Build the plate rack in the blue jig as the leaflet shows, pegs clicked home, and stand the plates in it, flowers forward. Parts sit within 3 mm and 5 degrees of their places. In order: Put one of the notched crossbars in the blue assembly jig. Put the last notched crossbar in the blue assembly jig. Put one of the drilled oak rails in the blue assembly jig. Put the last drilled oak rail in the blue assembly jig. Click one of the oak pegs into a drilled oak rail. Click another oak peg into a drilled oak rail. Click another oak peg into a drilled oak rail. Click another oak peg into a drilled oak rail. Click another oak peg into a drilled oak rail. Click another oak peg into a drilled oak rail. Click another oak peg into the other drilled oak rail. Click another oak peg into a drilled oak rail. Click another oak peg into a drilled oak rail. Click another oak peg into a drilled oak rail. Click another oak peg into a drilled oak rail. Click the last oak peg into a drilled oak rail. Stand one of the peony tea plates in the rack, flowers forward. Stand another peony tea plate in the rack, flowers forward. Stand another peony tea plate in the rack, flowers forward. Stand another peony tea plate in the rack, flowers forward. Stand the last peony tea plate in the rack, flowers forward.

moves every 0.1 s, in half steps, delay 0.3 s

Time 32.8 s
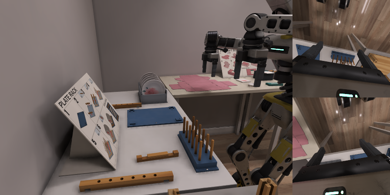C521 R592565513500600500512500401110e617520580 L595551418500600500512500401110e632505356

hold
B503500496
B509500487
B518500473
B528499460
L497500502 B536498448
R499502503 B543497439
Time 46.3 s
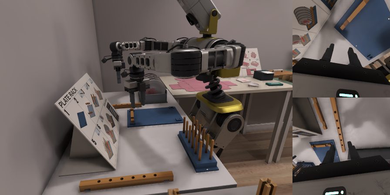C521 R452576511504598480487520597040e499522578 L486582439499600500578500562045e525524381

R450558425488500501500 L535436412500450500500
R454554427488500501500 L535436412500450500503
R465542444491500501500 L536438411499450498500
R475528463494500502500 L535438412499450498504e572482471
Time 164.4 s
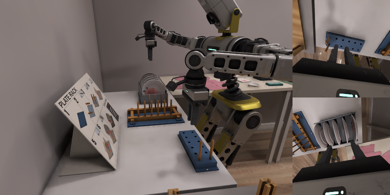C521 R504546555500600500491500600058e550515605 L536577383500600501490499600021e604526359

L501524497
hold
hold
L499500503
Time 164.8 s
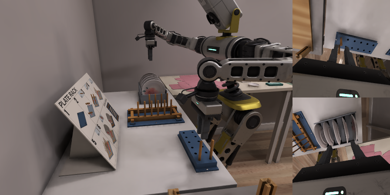C521 R504546555500600500491500600058e550515605 L540583372500600501490499600021e611526359

L499504503
L498526501
L499552498
L499574498
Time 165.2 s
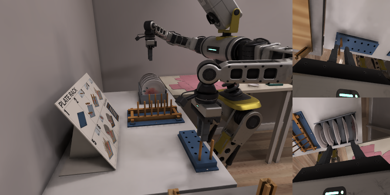C521 R504546555500600500491500600058e550515605 L540584372500600500490500600021e611526359

L500584500
L500572500498500501500
L500550500e487502499
L500526500
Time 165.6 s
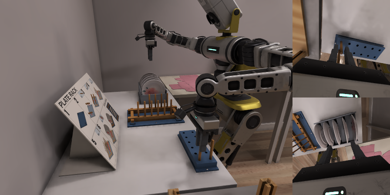C521 R504546555500600500491500600058e550515605 L540596372500600500490500600021e610528359

hold
hold
L500498500500500500479
hold
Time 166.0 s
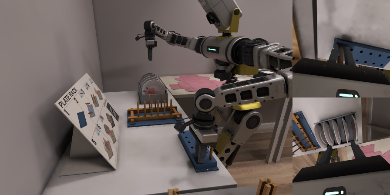C521 R504546555500600500491500600058e550514605 L540605372500600500490500600021e607529359

hold
hold
L500496500
L500474500
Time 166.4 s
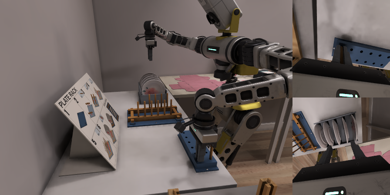C521 R504546555500600500491500600058e550514605 L540605372500600500490500600008e607529359

L500444500
L498416501
L497400507
L489400527
L479412548
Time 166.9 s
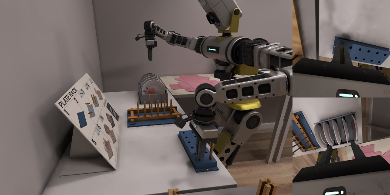C521 R504546555500600500491500600058e550514605 L540599372500600500490500600008e609528359

L466438571
L458466588
L455486598
L453496599e415498516
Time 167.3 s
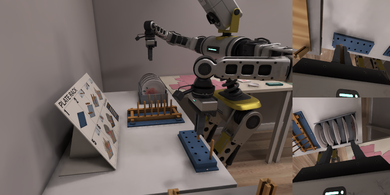C521 R504546555500600500491500600058e550514605 L537579378500600500490500600008e607526359

L451500600e410494524
L453502602
L454502601
L454500601
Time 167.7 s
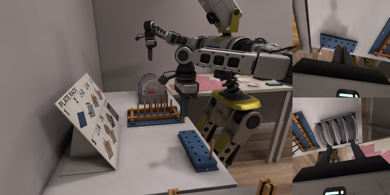C521 R504546555500600500491500600058e550514605 L528574398500600499490501600008e590526362

L453500599
L451500600
L453500602
L454500601
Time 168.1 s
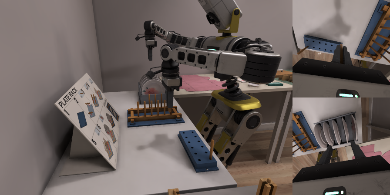C521 R504546555500600500491500600058e550515605 L519574417500600499490501600008e570525370

L453500599
L453500599
L454500601
L453504599
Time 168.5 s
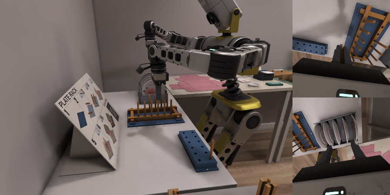C521 R504546555500600500491500600058e550515605 L508574441501600499490501600008e553526385

L455522595
L460544584
L470570563
L481586539
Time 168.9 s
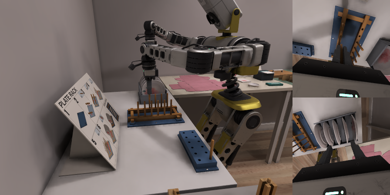C521 R504546555500600500491500600058e550515605 L498575462501600499490501600008e541526405

L491578516
L497554502
L499528498
hold
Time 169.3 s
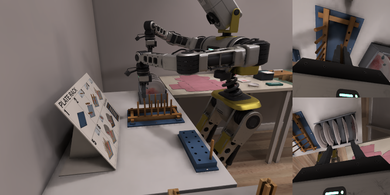C521 R504546555500600500491500600058e550515605 L492585476501600499490501600008e536532421

hold
hold
L500502514
L498504530
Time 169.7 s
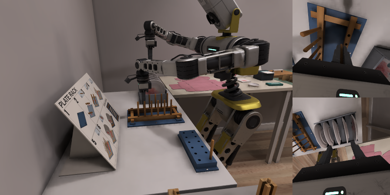C521 R504546555500600500491500600058e550515605 L491595477500600500490500600008e537535422

L500510529
L500514514
L501518504
L498520501
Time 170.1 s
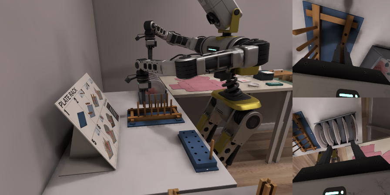C521 R504546555500600500491500600058e550515605 L491596481500600500490500600008e536536425

L498522501
L500526500
L502530499
L500530500
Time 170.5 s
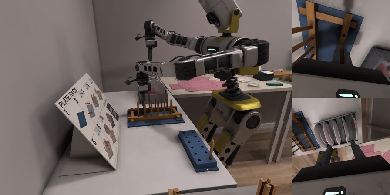C521 R504546555500600500491500600058e550515605 L491600482500600500490500600008e536537427

L500530500
hold
L502522499
hold
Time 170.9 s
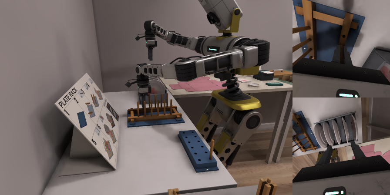C521 R504546555500600500491500600058e550514605 L491602482500600500490500600008e537539427

L502520499
L502512499
L502504499500500500513
L502502499
L500500500
hold
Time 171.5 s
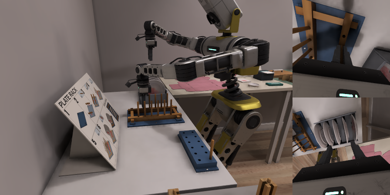C521 R504546555500600500491500600058e550515605 L491602482500600500490500600008e537539427

L500494500
L500474500
L500446500
L500418500
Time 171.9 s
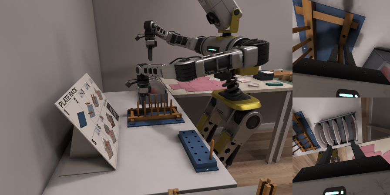C521 R504546555500600500491500600058e550515605 L491603482500600500490500600021e537539427

L502402496
L514408474
L528428448
L541460424
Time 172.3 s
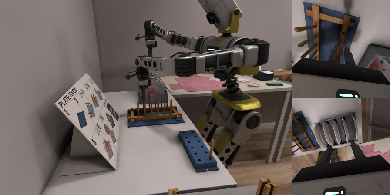C521 R504546555500600500491500600058e550515605 L491589482499600500490500600021e536534426

L549486412
L552500405
L551502403
L552502402
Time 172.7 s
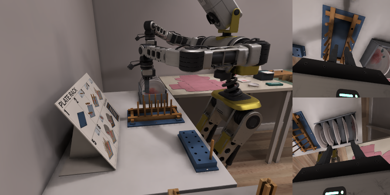C521 R504546555500600500491500600058e550515605 L498576470499600500490500600021e538526413

L554502404
L552502405e569498415
L552502405e575492421
L551502403
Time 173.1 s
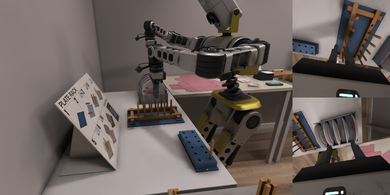C521 R504546555500600500491500600058e550515605 L509576449499600500490500600021e548527392

L551502403
L552500405
L554500404
L554500404
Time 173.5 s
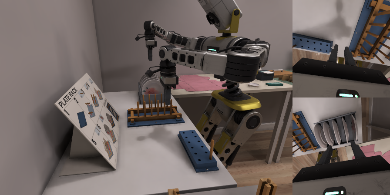C521 R504546555500600500491500600058e550515605 L520577429499600500490500600021e564526375

L552500405
L552500405
L551500403
L551500403
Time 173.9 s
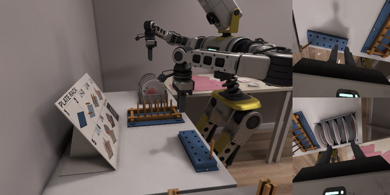C521 R504546555500600500491500600058e550515605 L531576408499600500490500600021e585526363

L550502406
L548512410
L543524421
L528536448
